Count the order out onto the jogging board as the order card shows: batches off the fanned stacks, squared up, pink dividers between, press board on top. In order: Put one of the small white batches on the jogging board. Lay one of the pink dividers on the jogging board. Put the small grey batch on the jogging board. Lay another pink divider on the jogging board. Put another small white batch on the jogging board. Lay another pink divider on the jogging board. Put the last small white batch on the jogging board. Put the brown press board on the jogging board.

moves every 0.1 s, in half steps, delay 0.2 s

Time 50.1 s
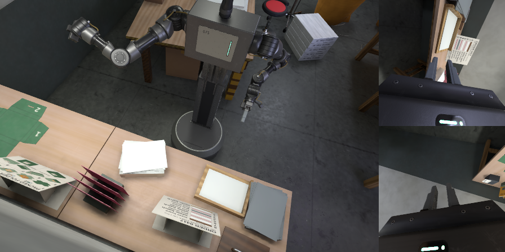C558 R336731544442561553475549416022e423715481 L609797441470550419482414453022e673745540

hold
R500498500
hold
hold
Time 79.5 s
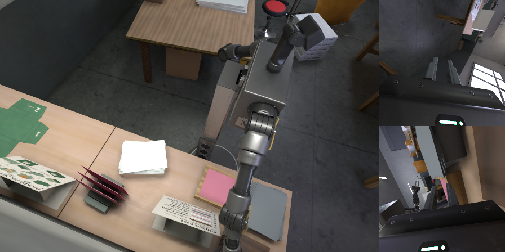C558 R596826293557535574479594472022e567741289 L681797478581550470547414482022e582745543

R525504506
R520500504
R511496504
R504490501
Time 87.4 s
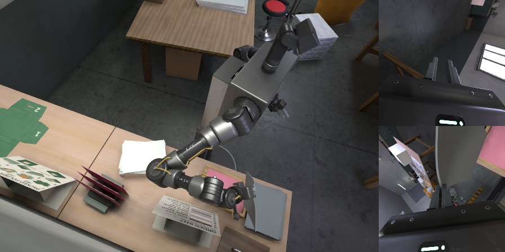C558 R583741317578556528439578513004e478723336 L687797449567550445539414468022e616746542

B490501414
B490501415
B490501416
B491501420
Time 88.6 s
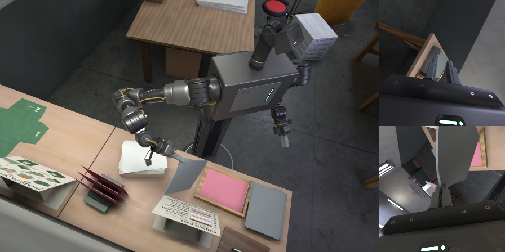C558 R509741350579556476458578546004e436723425 L671797397522550416512413451022e667746514

L502500501 B498500491
R503498499 B495500497
B485500499
B471500499
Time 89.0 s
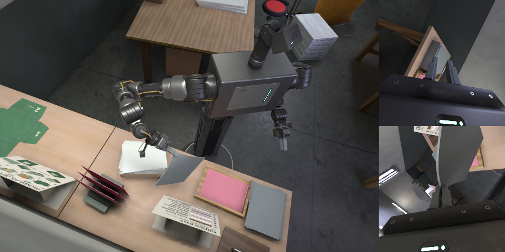C558 R505741354578556472461578548004e435723431 L668797393518550415510414451022e670745512

B458500498
B448500496
B440500495
B435501495
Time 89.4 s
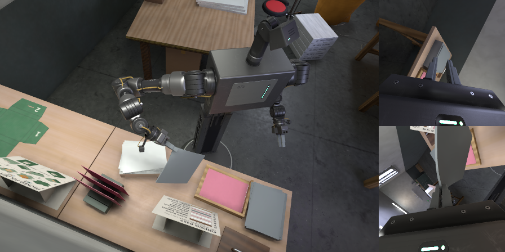C558 R501741370578556472461578548004e432723446 L665797408517550415510414451022e667746526

B433501495
B434500496
B438500498
B445500496
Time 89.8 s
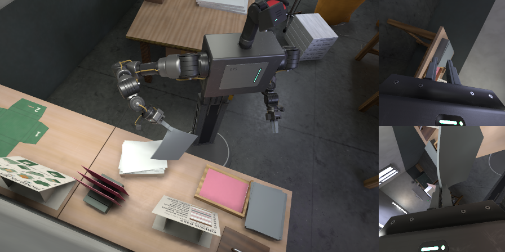C558 R495741398577556471462578549004e426723475 L659797433516550415509414451022e663745551

B456500496
L502502494 B466500497
B480500498
hold
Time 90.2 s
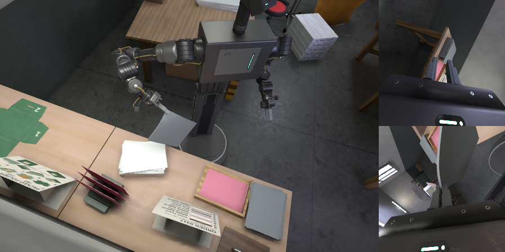C558 R491741417577556470462579549004e423723495 L655796451516550415509413451022e660745570

R500500492501498498500
hold
hold
hold
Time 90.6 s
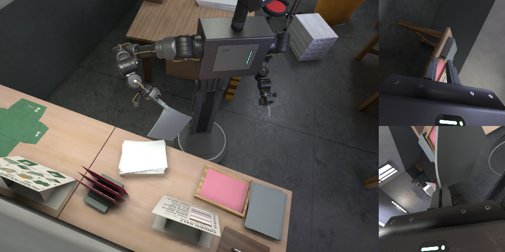C558 R490741419577556470462579549004e422723497 L655797453515550415508414451022e660745571

R500498506
R501498503500502500500
hold
R501500496
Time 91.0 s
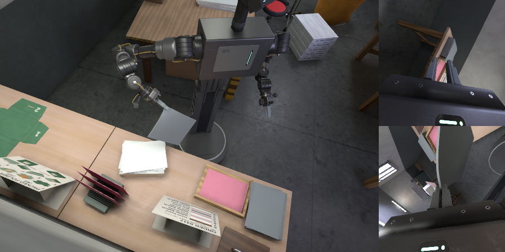C558 R490741420577556470462579549004e422723497 L655796453515550415508413451022e660745571

hold
R499498502
hold
hold
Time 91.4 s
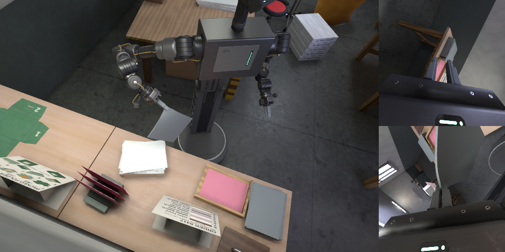C558 R490741419577556470462578549004e422723497 L655797453515550415508414450022e660745571

hold
hold
hold
hold
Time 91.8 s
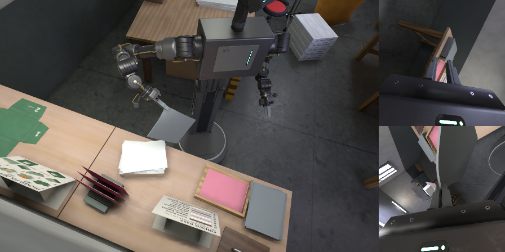C558 R490741419577556470462578549004e422723497 L655797453515550415508414450022e660745571

hold
hold
hold
hold
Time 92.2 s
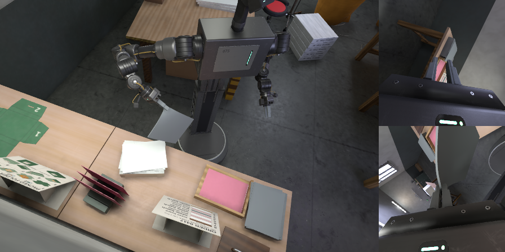C558 R490741419577556470462578549004e422723497 L655797453515550415508414451022e660745571

hold
hold
hold
hold
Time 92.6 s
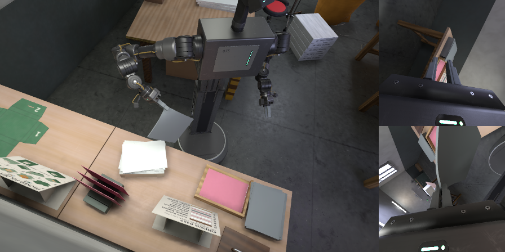C558 R490741419577556470462578549004e422723497 L655797453515550415508414451022e660745571

hold
hold
hold
hold
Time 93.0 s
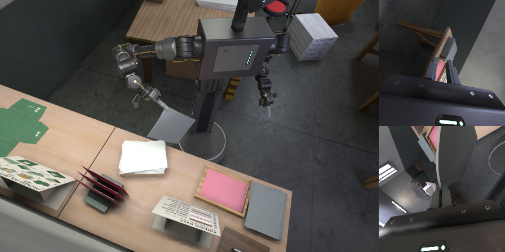C558 R490741419577556470462578549004e422723497 L655797453515550415508414451022e660745571

hold
hold
hold
hold
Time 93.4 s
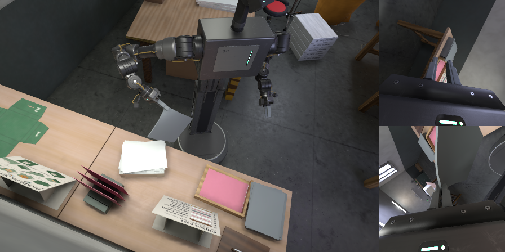C558 R490741419577556470462578549004e422723497 L655797453515550415508414451022e660745571

hold
hold
hold
hold
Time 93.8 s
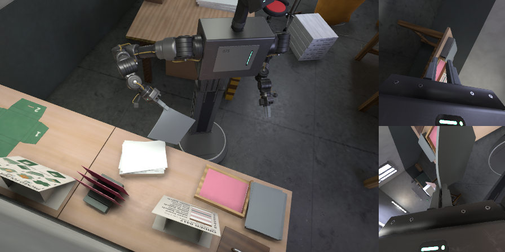C558 R490741419577556470462578549004e422723497 L655797453515550415508414451022e660745571

hold
hold
hold
hold
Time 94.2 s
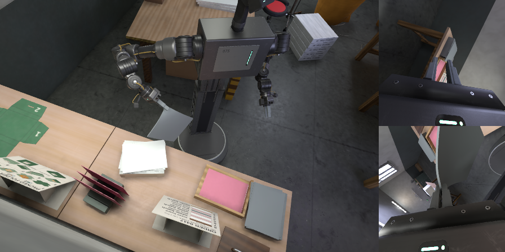C558 R490741419577556470462578549004e422723497 L655797453515550415508414451022e660745571

hold
hold
hold
hold
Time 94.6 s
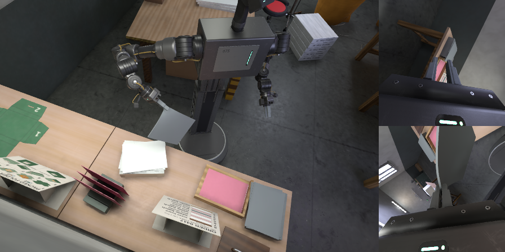C558 R490741419577556470462578549004e422723497 L655797453515550415508414451022e660745571

hold
hold
hold
hold
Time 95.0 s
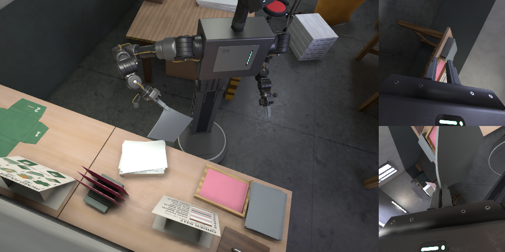C558 R490741419577556470462578549004e422723497 L655797453515550415508414451022e660745571

hold
hold
hold
hold
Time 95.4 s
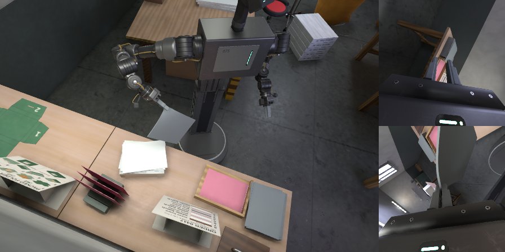C558 R490741419577556470462578549004e422723497 L655797453515550415508414451022e660745571

hold
R504506489
R506516475501502498500
R513532452501506498500
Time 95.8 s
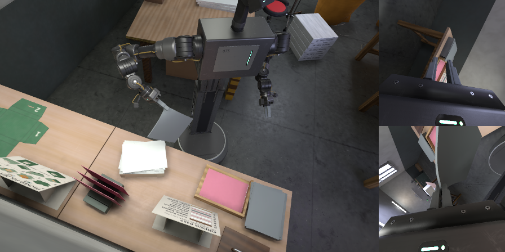C558 R490741419577556470462578549004e422723496 L655797453515550415508414451022e660745571

R521542433498508499500
R534546416498508499500
R546544412500508500500
R558536413500510500500
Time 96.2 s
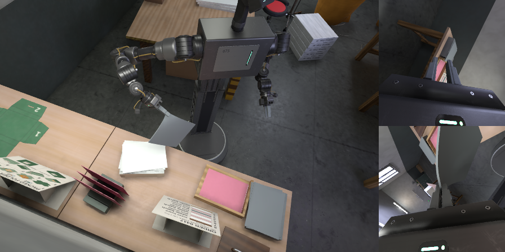C558 R493748409576556468464579550004e421724486 L655796453515550415508414451022e660745571

R565526418
R569514427500508500500
R569508433
R571502438499506497500
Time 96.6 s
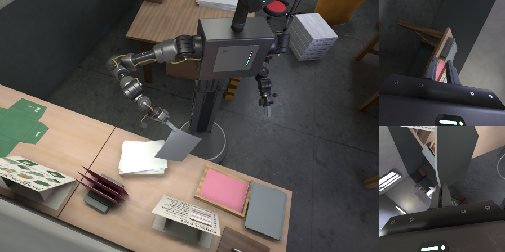C558 R505755392575556465466578552004e420722466 L655797453515550415508414450022e660745571

R578498438499506497500e543540407
R585494436e560550399
R592488434500504500500
R596486433498504499500
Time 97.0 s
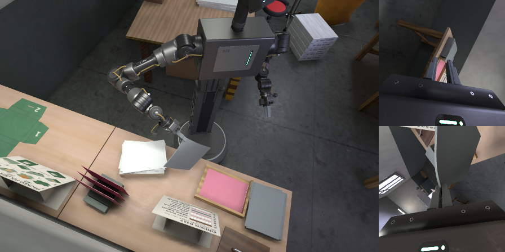C558 R520756379573556462468578553004e429729447 L654796453515550415508414451022e660745571

R596486433498506499500
R594486433
R592486434499504497500
R590488433
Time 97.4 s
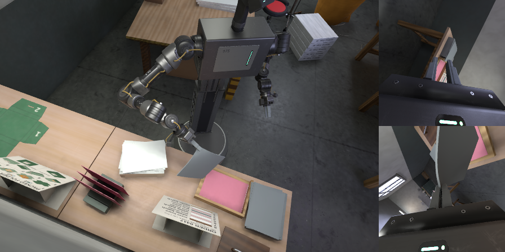C558 R539754365573556460469578554004e446738427 L655797453515550415508414450022e660745571

R590492433500502500500
R590494432
R590496433502502501500
R590496433506500502500
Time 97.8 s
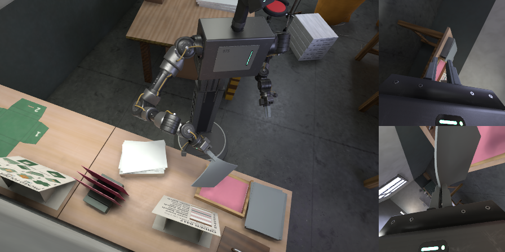C558 R557752352572556460469578554004e465740411 L655797453515550415508414450022e660745571

R587498435507500504500
R587498437507498504500
R582500444509498505500
R570500455509498505500
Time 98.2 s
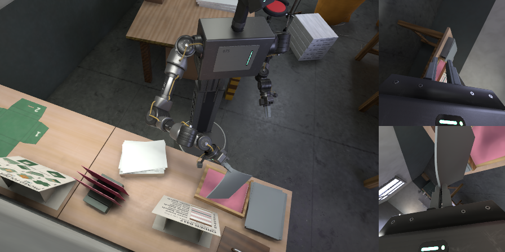C558 R575752338571560463467575557004e485735399 L655797453515550415508414450022e660745571

R550500467508498502500
R527498481504500501500
R509498492
hold
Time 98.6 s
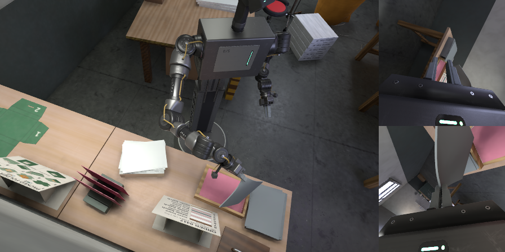C558 R588753330570563468463571560004e498728392 L655797453515550415509414450022e660745571

hold
hold
hold
hold
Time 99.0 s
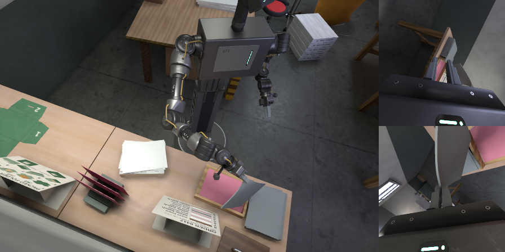C558 R589752329570564467464571560004e499728392 L655797453515550415508414451022e660745571

hold
hold
hold
hold
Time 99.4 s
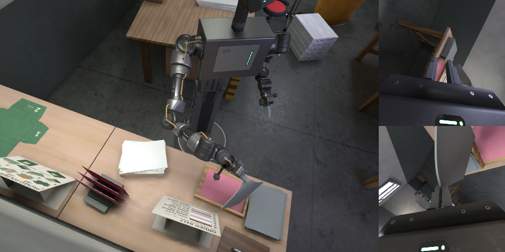C558 R589753329570564467464571560004e499728392 L655797453515550415508414450022e660745571

hold
hold
hold
hold
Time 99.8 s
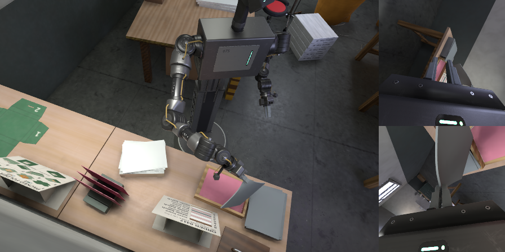C558 R589753329570564467464571560004e499728392 L655797453515550415508414450022e660745571

hold
hold
hold
hold
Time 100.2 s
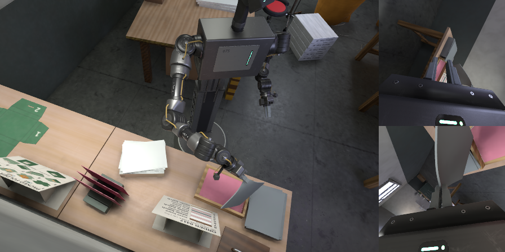C558 R589753329570564467464571560004e499728392 L655797453515550415508414450022e660745571

R499508502
R499520502
R499538504501500503500
R498550506
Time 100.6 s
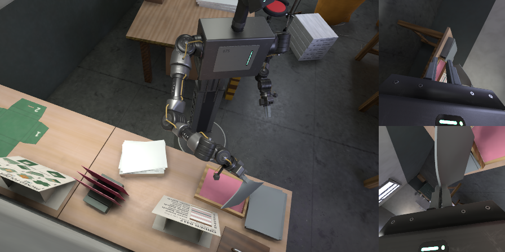C558 R589754329570564467464571560004e499729393 L655797453515550415508414450022e660745571

R491554516
R483554528
R474546542
R467540553
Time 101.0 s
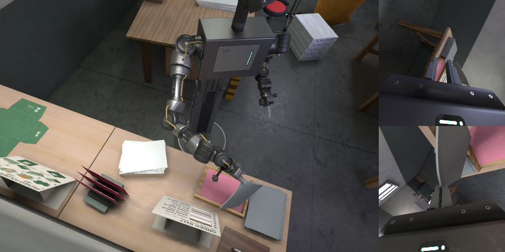C558 R587765332569565468463570561004e496735396 L655797453515550415509414450022e660745571

R463538560
R462542562
R463548560500498500500
R463550560498498499500
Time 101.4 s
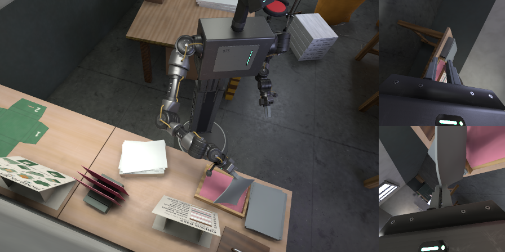C558 R581772342569564467463570560004e486744405 L655797453515550415508414451022e660745571

R462556562
R462556562496500499500
R463562558494498498500
R467566553492498498500
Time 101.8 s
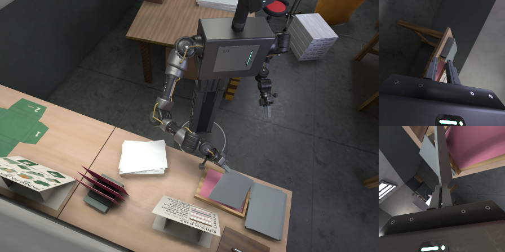C558 R574783354569564467462571559004e476752416 L655797453515550415508414450022e660745571

R470572549490496497500
R471576547490496499500
R474574542488496498500
R478574537487498500500
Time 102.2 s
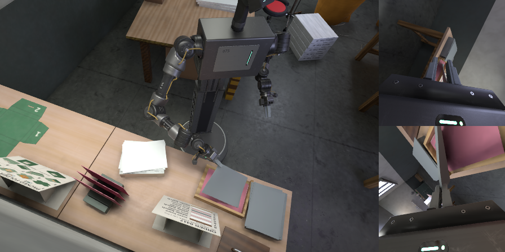C558 R567797365571561465462575555004e468759430 L655797453515550415508414450022e660745571

R480572531485498500500
R484572526485498500500
R485572522486496498500
R488568519486498498500
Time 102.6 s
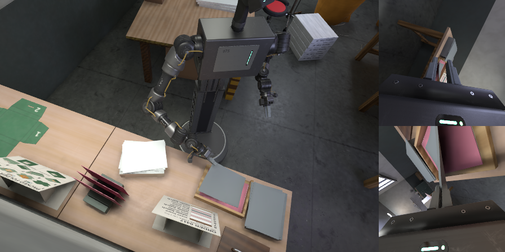C558 R562811372572558462462579547004e466764442 L655797453515550415508414451022e660745571

R489562515484498497500
R495558511484498497500
R498554506484500497500
R500546500486500498500
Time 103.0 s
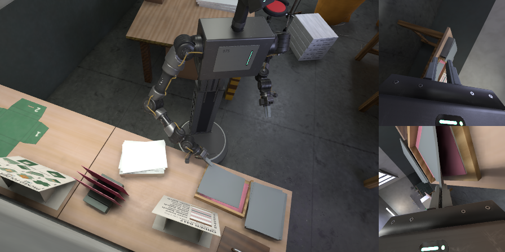C558 R560825376574553458462584539004e468768448 L655797453515550415508414450022e660745571

R501538498489500496500
R502528494492500498500
R503520497496500499500
R503510497496500499500
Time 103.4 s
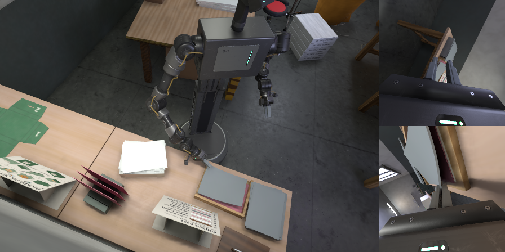C558 R560834376575547454464588531004e472770450 L655797453515550415508414450022e660745571

hold
hold
hold
hold
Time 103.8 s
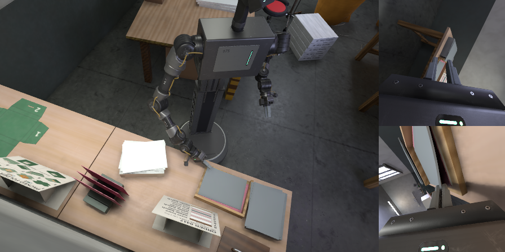C558 R561836375575546453464589530004e474771450 L655797453515550415508414451022e660745571

R502500494500502500500
R505498491
R510498488500504500500
R510498488500504500500
R510498486498504499500
R509498486498504499500
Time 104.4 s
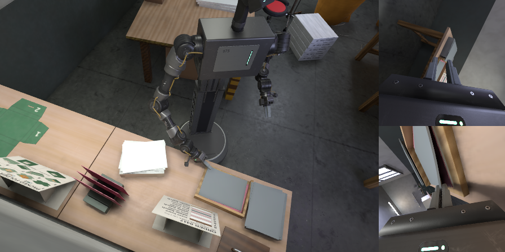C558 R562836374574546452465588531004e475771449 L655797453515550415508414451022e660745571

R510498488500504500500
R507498490500504500500
R506498494
R503498497498502499500
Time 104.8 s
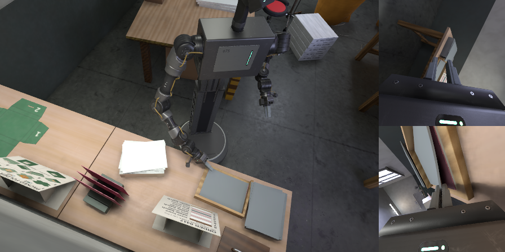C558 R564835371573546450466588532004e477772448 L655797453515550415508414451022e660745571

hold
hold
hold
hold
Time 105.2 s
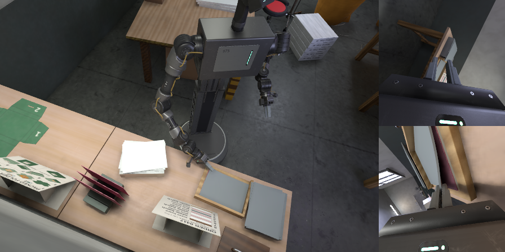C558 R564835371573546449466589532004e478772448 L655797453515550415508413451022e660745571

R501500498500500500514
hold
hold
hold
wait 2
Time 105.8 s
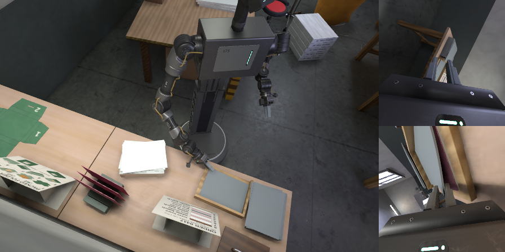C558 R564835371573546449466589532018e478772448 L655797453515550415508414450022e660745571

R497500503
R492500506
R484498512
R473496519
R466484523501500498500
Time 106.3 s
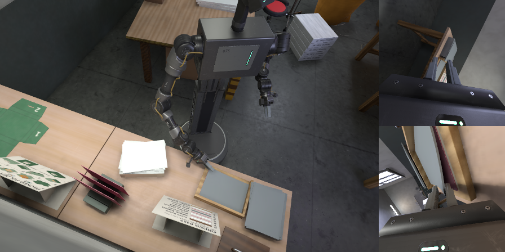C558 R563835371573546449466589532018e476772449 L655797453515550415508414451022e660745571

R466464523e455490530
R471444520
R478428518
R481428513
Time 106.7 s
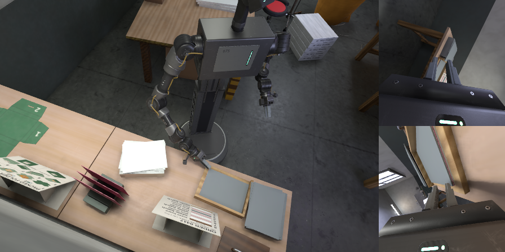C558 R557830376573546449467589532018e468770455 L655797453515550415508414451022e660745571

R489444509
R492468504
hold
R500496500
